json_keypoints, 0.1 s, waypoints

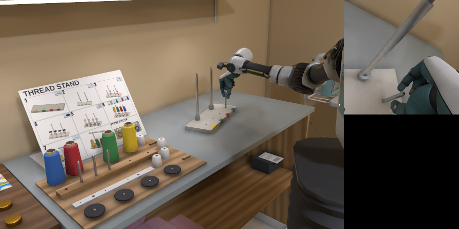R 424 -752 87, 0 0 -100, 64 -77 0, 8, tips 15 30 125, 15 64 125, 7 43 72, -10 40 64, -22 39 58. Base. Camera 250 715 523, 28 -90 -34, -96 -28 -5
{"arm": {"points": [423.3, -752.4, 207.4, 414.5, -741.6, 87.4, 432.6, -763.4, 87.4], "thumb": [15.1, 30.0, 124.6], "index": [15.3, 63.8, 125.3], "middle": [6.5, 42.9, 71.5], "ring": [-9.8, 39.8, 63.8], "little": [-21.5, 38.5, 58.0]}, "base": [0.0, 0.0, 0.000]}

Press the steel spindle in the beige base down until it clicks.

{"arm": {"points": [431.5, -729.4, 205.0, 422.9, -718.8, 85.0, 440.7, -740.2, 85.0], "index": [15.3, 62.7, 125.3], "middle": [6.5, 42.9, 73.5], "ring": [-9.8, 39.8, 65.8], "little": [-21.4, 38.9, 59.1]}, "base": [0.0, 0.0, -0.001]}
